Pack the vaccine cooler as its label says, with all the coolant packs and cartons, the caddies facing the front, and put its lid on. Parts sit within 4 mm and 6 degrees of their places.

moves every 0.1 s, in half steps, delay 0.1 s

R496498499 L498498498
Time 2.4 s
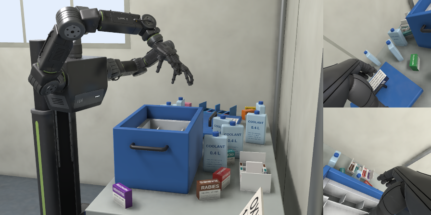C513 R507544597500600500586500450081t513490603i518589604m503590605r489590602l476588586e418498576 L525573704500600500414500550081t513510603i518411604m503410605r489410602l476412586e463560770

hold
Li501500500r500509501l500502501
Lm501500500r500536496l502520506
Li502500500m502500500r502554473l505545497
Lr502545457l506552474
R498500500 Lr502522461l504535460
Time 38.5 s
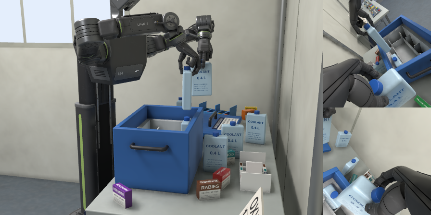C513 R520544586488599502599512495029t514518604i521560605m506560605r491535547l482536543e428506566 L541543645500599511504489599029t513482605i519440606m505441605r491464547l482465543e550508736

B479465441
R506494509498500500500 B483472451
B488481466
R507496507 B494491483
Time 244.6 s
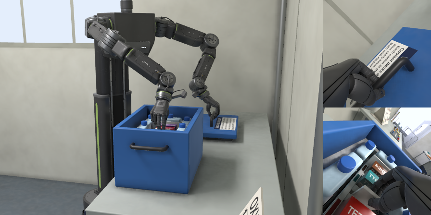C513 R501600584498600498474498403009t513528605i520549605m505550606r491536547l482535543e446517632 L569623719500600500405500533000t513468603i517455605m504458604r490456602l476453592e568527777

Rr500499505l500499503
Rt500498500m500504500l501498504
Rr500500502l500499505
Rm500503500r500501503
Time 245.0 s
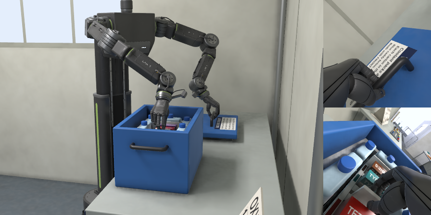C513 R501600584498600498474498403018t513524605i520555605m505554605r491534551l482533546e446517632 L569623719500600500405500533000t513468603i517455605m504458604r490456602l476453592e568527777

Rm500503500l500500502
Rr500500502l501500501
Rt500499499m500503501
Rm500503501r500500501
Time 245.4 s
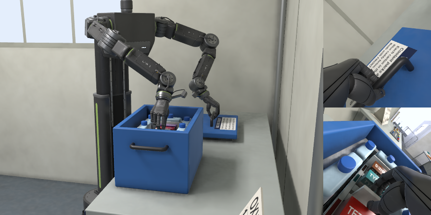C513 R501600584498600498474498403018t513524605i520555605m505554604r491535554l482532549e446517632 L569623719500600500405500533000t513468603i517455605m504458604r490456602l476453592e568527777

Rm500503502r500500501
hold
R496496501t500500501m500503502 L496490501
R494482501r500499501 L496474501500504500500
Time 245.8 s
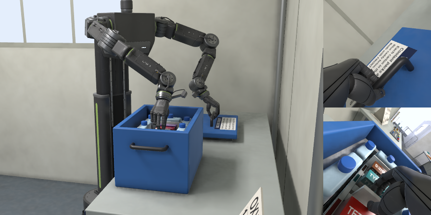C513 R501600584498600498474498403019t513524604i520555605m505555605r491534555l482532550e446517632 L569623719500600500405500533000t513468603i517455605m504458604r490456602l476453592e568527777

R494460501m501503501 L494456499500510500500
R496434501e486456488 L493438497500522500500
R496416503t500498500i500502500m500501499e483448487 L494424499500536500500
R496404503t500492500i500508500m500505499e486438488 L496420499500544500500
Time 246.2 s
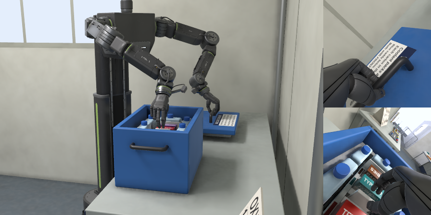C513 R501591584498600498474498403020t513523605i520555605m506558606r492533556l482532550e444510629 L568615719499600500410499543000t513467603i517455605m504458604r490456602l476453591e568521783

R496404501t500487500i500513500m499511499e482442489 L498420498500546500500
R496416501t500483500i500517500m500516500 L496424499500548502500t498476488m500502499r500503499e491462569
R496436501t500481500i500518500m500518500 L496424499500548502500
R498460500t500481500i499518500m500518500 L496424499498548502500
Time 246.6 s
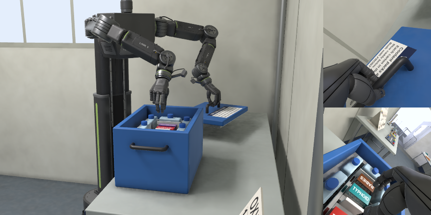C513 R501577584498600498474498403048t513510605i520570606m505570606r492533556l482532550e441503628 L568604719499600501423499564000t513467603i517455605m504458604r490456602l476453591e568515791

Rt500483498i499516498m500516499 L495424497498548500500
Ri500510498 L493426495500548500500
Ri500505499m500506500 L493426493500546500500
Rm500502500 L493426493500546502500
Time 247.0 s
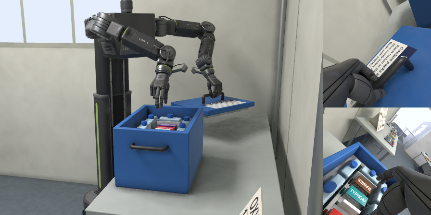C513 R501574584498600498474498403081t513491603i520589604m506589605r492533556l482532550e440500628 L568591718498600501448498585000t512467603i517455605m504457604r490455602l476453592e564508803

L493426493500548502500
L491426494500548500500
L490426492500548500500
L488426492500548500500
